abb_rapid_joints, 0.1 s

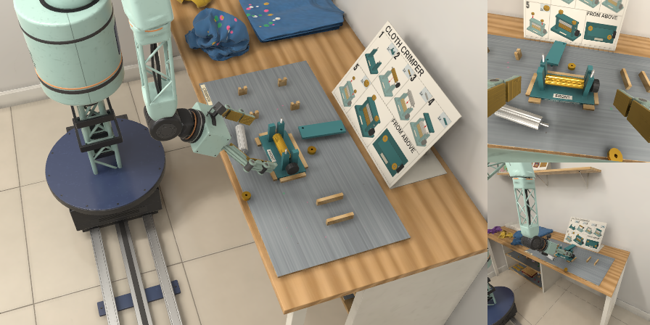R joints 79 59 121 104 55 -1, 431 -619 99, 82 -3 -57, -3 -100 0, 176. Torso joints 221. Base. Camera -24 -1633 1385, 23 58 -78, 94 -35 2
MoveAbsJ [78.5,59.1,121.3,103.7,55.2,-0.6], vmax, fine, tool0;
g_MoveTo 176.0;
Set_torso [220.7];
Set_base [0.0,0.0,0.0];

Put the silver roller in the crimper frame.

MoveAbsJ [78.5,59.1,124.9,107.6,56.2,-4.8], vmax, fine, tool0;
g_MoveTo 159.9;
Set_base [0.0,-0.2,0.0];
